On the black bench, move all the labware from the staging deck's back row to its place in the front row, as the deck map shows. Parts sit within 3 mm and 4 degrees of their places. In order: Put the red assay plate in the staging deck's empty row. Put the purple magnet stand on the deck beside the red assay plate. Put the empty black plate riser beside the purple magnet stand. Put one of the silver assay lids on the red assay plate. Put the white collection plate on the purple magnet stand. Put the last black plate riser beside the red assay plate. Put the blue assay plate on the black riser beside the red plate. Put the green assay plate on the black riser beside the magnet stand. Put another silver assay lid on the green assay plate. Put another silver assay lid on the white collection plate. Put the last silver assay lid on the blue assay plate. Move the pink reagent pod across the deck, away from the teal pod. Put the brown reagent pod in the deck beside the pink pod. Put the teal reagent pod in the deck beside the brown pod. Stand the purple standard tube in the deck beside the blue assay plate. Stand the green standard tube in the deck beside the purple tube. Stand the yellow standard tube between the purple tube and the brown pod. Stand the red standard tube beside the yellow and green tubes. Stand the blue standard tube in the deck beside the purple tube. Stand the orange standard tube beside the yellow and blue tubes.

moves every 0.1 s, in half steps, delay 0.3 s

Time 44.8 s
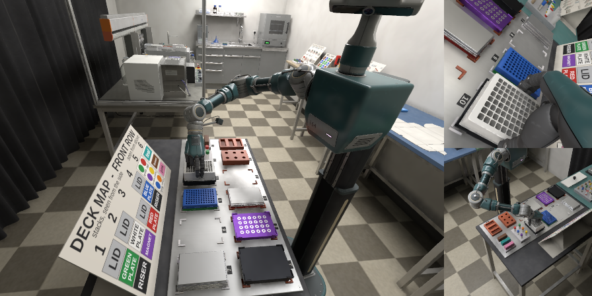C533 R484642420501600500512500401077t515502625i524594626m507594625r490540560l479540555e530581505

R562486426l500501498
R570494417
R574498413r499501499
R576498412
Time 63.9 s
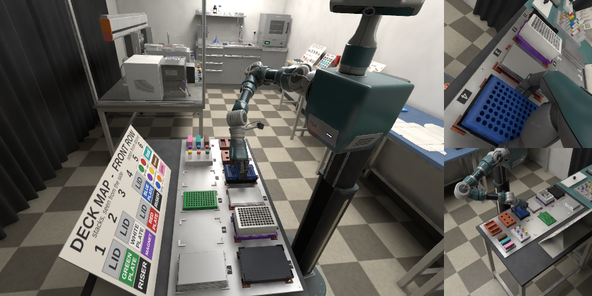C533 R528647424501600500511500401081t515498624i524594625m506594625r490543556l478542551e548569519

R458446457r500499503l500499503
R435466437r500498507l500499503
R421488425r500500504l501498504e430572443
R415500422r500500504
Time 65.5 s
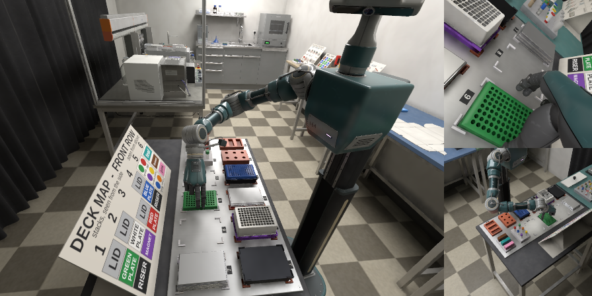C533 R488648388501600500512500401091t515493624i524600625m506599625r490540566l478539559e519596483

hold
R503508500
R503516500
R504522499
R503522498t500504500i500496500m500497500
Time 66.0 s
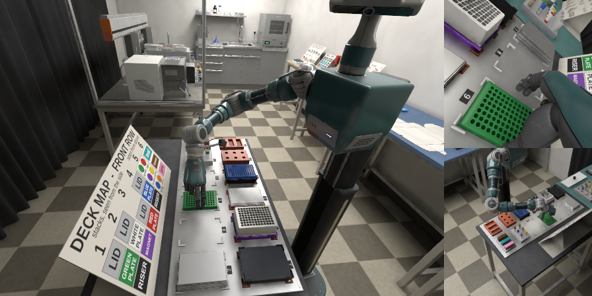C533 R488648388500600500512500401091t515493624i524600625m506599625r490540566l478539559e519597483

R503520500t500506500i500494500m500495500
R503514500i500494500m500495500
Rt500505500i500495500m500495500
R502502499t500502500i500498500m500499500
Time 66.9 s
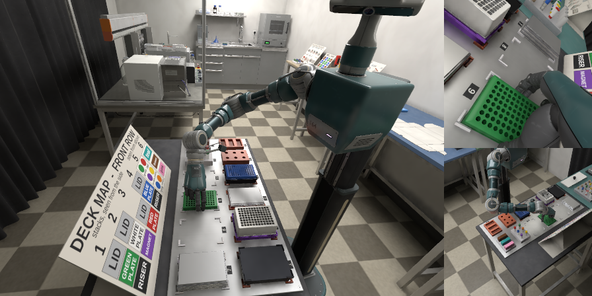C533 R488654388500600500512500401080t515499624i524593625m506594625r490540566l478539559e521599483

R503470495r500500497l500500498
R512444486t501522499i499487500r500500497l500500498
R525424473
R541422452t501522500m500490499r500501497l500501498
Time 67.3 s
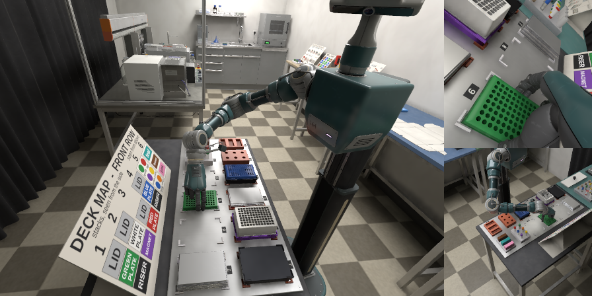C533 R488653388501600500512500401077t515501625i524593625m506593625r490540562l479540556e521599483

R555432434e471488467
R567448420t501520500i500490500m500491499l500501498
R571460416t501519501i500490501m500493500r499501499l500501498
R574472413t501518501i500491501
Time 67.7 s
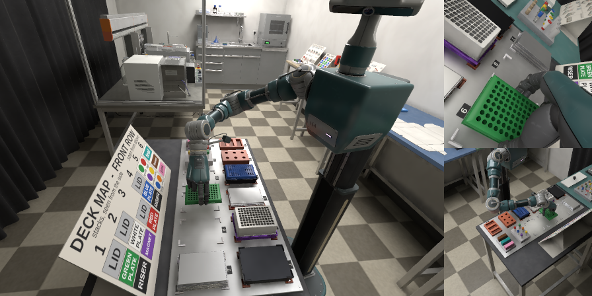C533 R492640383500600500511500401077t515500624i524592625m506593626r490540559l479540553e517596481

R576480412t501517501r500501499
R576486412t501519500i499490500m500492499r500501499
R576490412t501522500i499488501m499490499
R576494409r500501499
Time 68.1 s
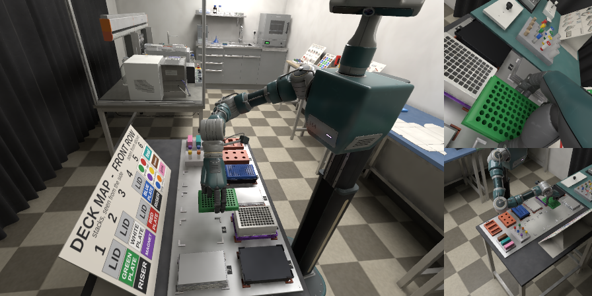C533 R506631366500600500511500401077t515500625i524593625m507593626r490542557l478542551e512596469

R576500409
R576510412
R573520418
R562544431i499488500m500490499
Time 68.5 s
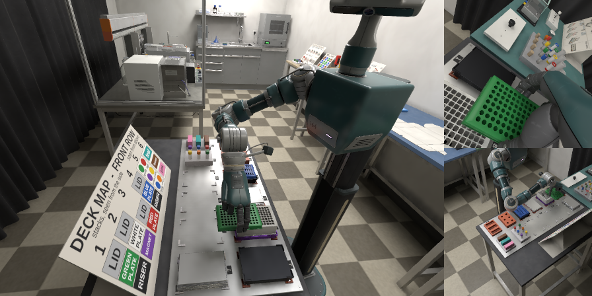C533 R521629348500600500511500401077t515501625i524593625m506593625r490543556l478542551e510600451

R546562449
R525566473
R508552491
R500530500
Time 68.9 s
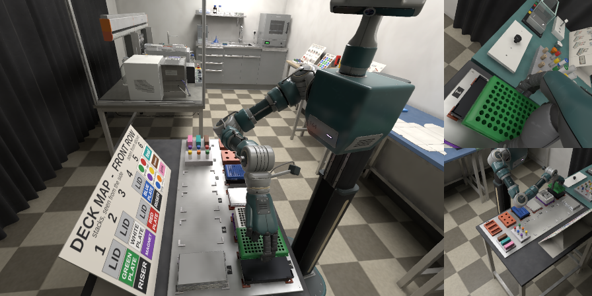C533 R535633331500600501511500401077t515500625i524592626m506593625r490543556l478542551e513605433

R501510502
hold
hold
hold
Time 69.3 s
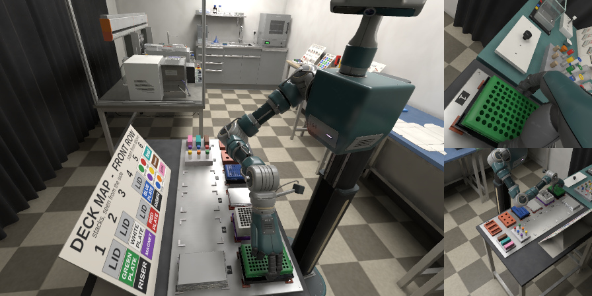C533 R538644328501600500511500401077t515500625i524592625m506593625r490543556l478542551e517610431

Rt501521500i500489501m500491500
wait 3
R502504499500502500500t501522499i499488500m500490499
R502508499
R502512499
R502512499
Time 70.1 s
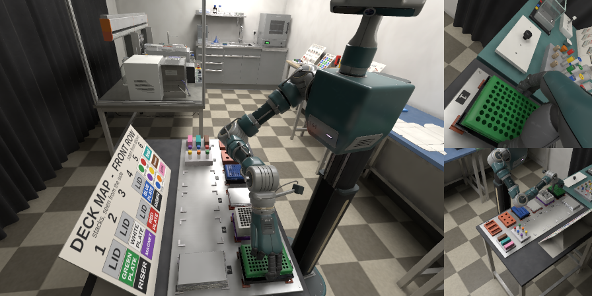C533 R538644328500600500511500401077t515501625i524593626m506593626r490543556l478542551e517610431

R502510499t501519501i499490501m500492500
R503508500t501517501i499491501m500493500
Rt500515501i499492501m500494500
Rt501517501
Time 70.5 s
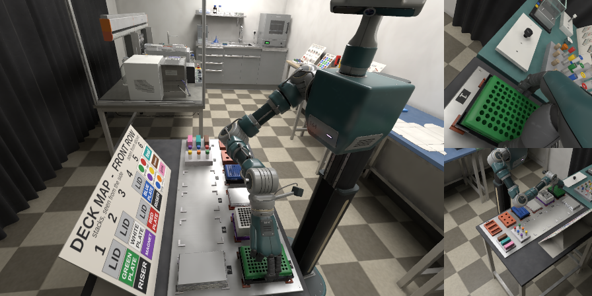C533 R538646328501600500510500401077t515500624i524592625m507593625r490543556l478542551e518611431

Rt501520500i499489500m500492499
Rt501522500m500491499
Rt501517501i500491501m500493500
R502502499t500505500i500497500m500498500
Rt500499500i500501500m500501500
R502500499t500499500i500501500m500501500
R503494500t500498500i500502500m500502500
R503474500t500498500i500502500m500503500
R499454498m500502500
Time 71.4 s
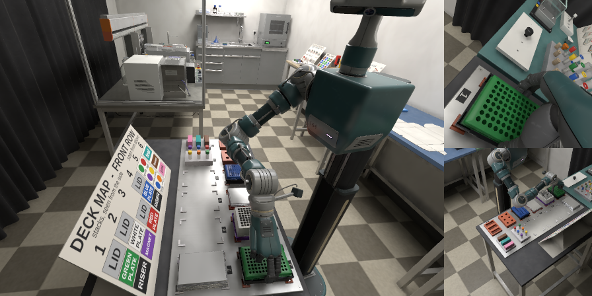C533 R538647328501600500510500401080t515499624i524594625m507594625r490543556l478542551e518611431

R473442495t500494500i499503501m500506500r500498502l500499502
R444446493m500506500r500499504l500499503
R414466491i500504500r500497505l501498506
R397488489i500504500r500499506l500499504
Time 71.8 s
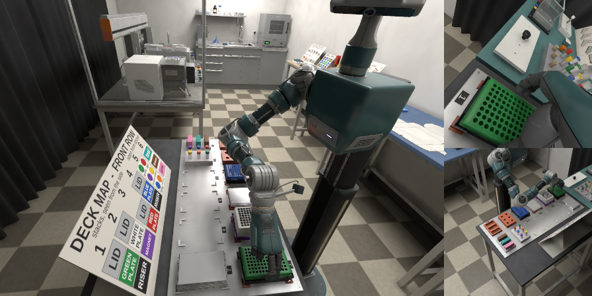C533 R538642328500600500510500401085t515496624i524596625m507597625r490543556l478542551e517610431

R389500488l500500503
R389504488i500501500r500501503l500500502
R395514489r500500502
R406526490r500500502e492480481
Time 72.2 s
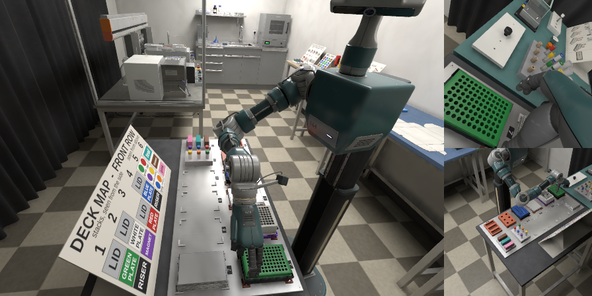C533 R522635326501600500511500401096t515491624i523601625m507602625r490540561l478540556e512603430

R434536494l500500501
R463538496
R490528497r500500501
hold
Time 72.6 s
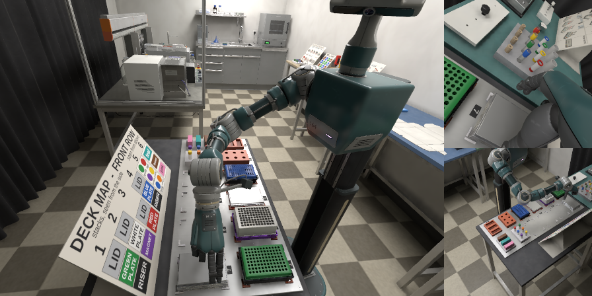C533 R500638324501600500511500401096t515491624i523602625m507602625r490540565l478540558e509598427

Rl501499501
hold
R501502502
R503508500501498502500
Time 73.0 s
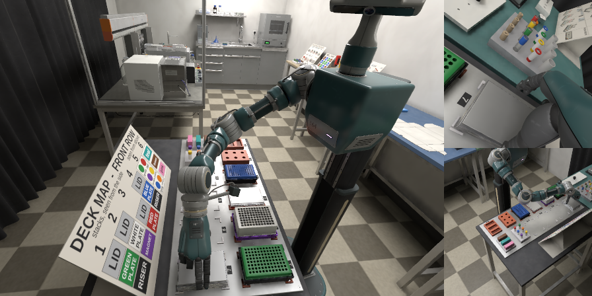C533 R495644323501600500511500401096t515491624i523602625m507602625r490540566l478540559e510599426

R503516500
R503522498
R502522499t500503500i500499500m500497500
R502518499t500506500i500493500m500495500
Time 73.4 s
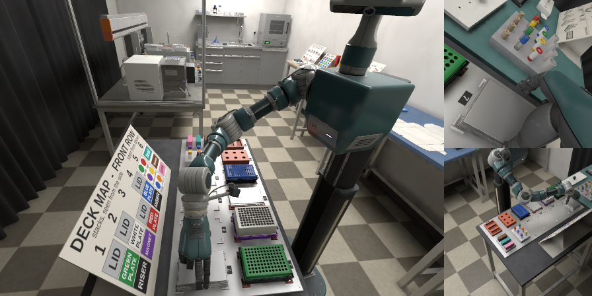C533 R495645323500600501512500401096t515491624i523602625m507602625r490540566l479539560e510599426

R503514500i500491500m500495500
R503508500t500505500i500497499m500495500
R503504500t500502500i500503500m500495500
Rt500509501i500497501m500497500r500500499l500500499
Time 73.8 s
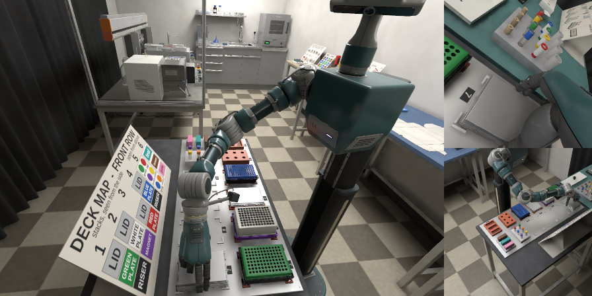C533 R495649323500600501512501401087t515496624i523597626m507599625r490540566l479539560e511601426

Rt500516501i500492501m500493500r500500497l500500497
Rt501522501i500488501m500490500l501500497
Ri500490501r500500497
R502488499i499489501m499489500r500500497l501501497
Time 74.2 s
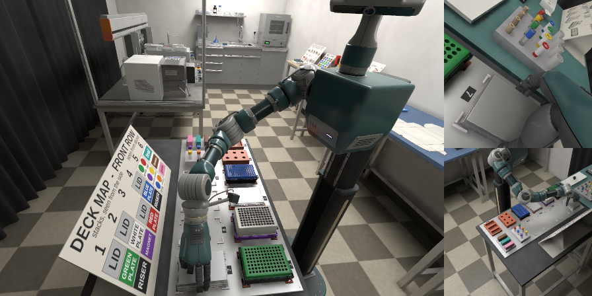C533 R495650323500600501512500401083t515498624i523596626m507596625r490540566l479539559e512601425

R507472499t501520501i499490501m499490500
R528452501t501519501r500500497l500500498
R555442505r500500497l500500498
R585454507m500490500l500500498
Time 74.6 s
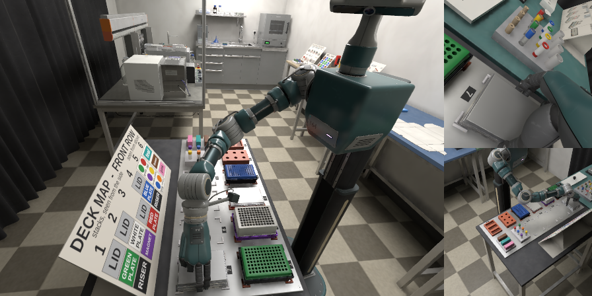C533 R495649323500600501511501401081t515499624i523596626m506596625r490540562l479540555e512601426

R604472510t500520501r499501497l500501498
R615488511
R615496511
R611500509t500522500i500489501m500489500r500501499l500501499e515522503
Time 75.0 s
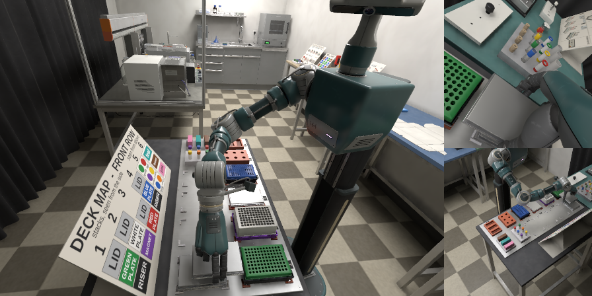C533 R507639325500600500511500401081t515499625i523596626m506596625r491540559l479540553e510600429

R603506511e516522500
R575514508r500502499e516522500
R547524504i499488501e516520500
R521518501
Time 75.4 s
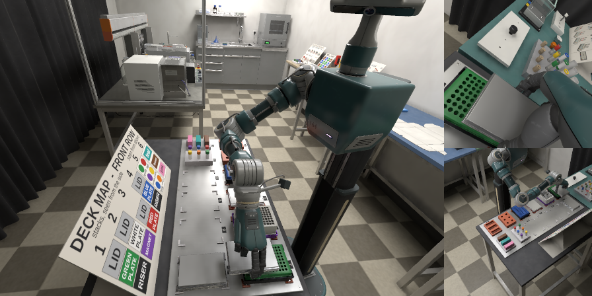C533 R530639327500600500511500401081t515499625i523596626m506596625r490541557l478541551e514605431

hold
hold
R502500499
R502504496
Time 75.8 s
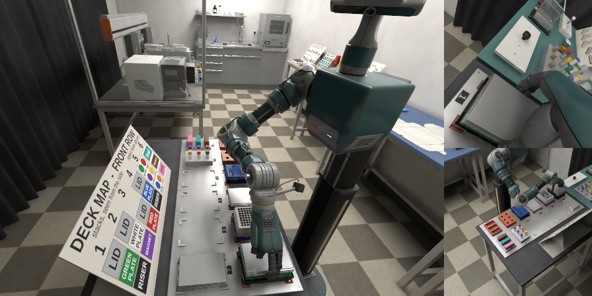C533 R538642328500600500511500401081t515499625i523595626m506596625r490543556l478541551e516609431

R503508498
R502510499
R501510502
R501508502
R503504500
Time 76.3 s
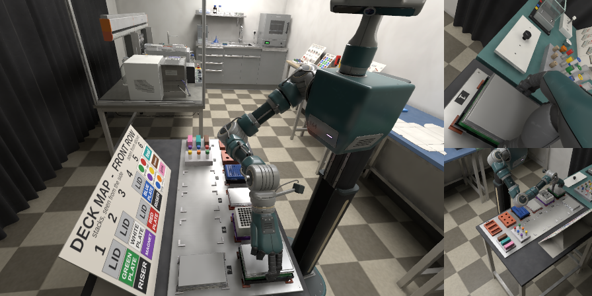C533 R538643328500600500511500401081t515499625i523595626m506596625r490543556l478541551e517609431

R502502499
Rt501521501i500489501
hold
Rt501515501i500492501m500492500
Rt500505500i500497500m500497500
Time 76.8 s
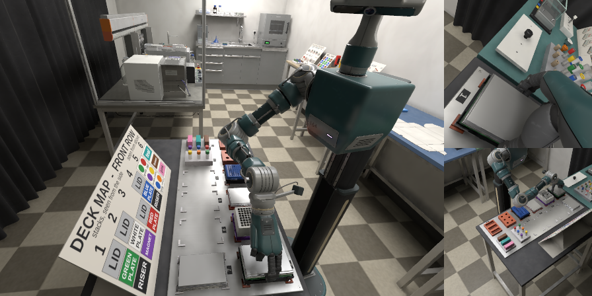C533 R538645328500600500511500401081t515499625i524595626m506596625r490543556l478541551e517610431

Rt500499500i500501500m500501500
R503500500i500501500m500501500
R503494500t500499500i500502500m500502500
R503476500t500498500i499502500m500502500
R500454500t500495500i499504500m500505500r500499501l500499501
R493430498i500503500r500498504l501498503
R479420496i501502500l500498505
R445442492r500499507
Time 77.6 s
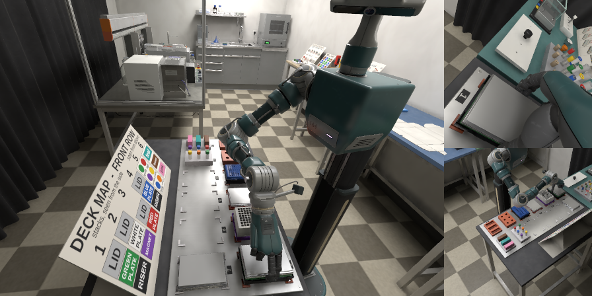C533 R538643328500600501511501401087t515496624i524598625m507598625r490543556l478541551e517609431

R413474490l500500502
R395498489r500500504l501500502
R393508487r500500502
R397518489497500500500l500500502
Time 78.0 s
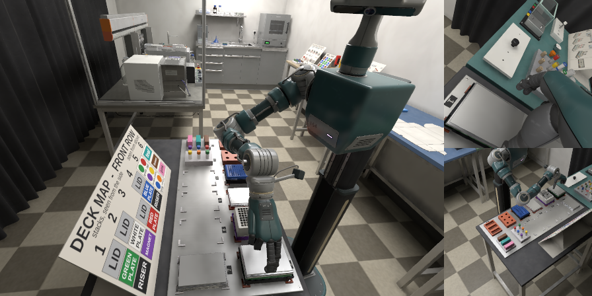C533 R533630327500600500512500401095t515492624i524602625m507602625r490541561l478539555e512603429

R402528488r500500501l500500502
R411546491
R430560492
R458560495
